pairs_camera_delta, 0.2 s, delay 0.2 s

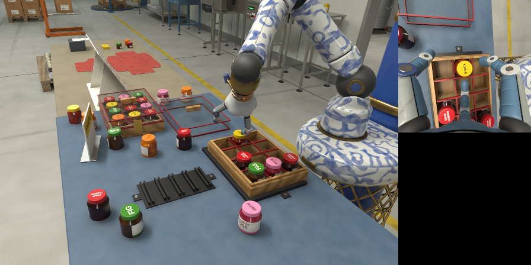R 122 -36 931, 3 47 88, 99 8 -8, 81, tips 0 -68 147, 34 19 147, -33 19 147. Base. Camera 545, 2 -87 -49

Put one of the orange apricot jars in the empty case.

position x=-103 y=-8 z=-12 rotation rx=-12.5 ry=+9.8 rz=+9.8 grip=+9 thumb thumb_x=+0 thumb_y=+7 thumb_z=+0 index index_x=+8 index_y=+5 index_z=+0 middle middle_x=-9 middle_y=+5 middle_z=+0 | base forward=+0 left=+0 turn_left=+0.0
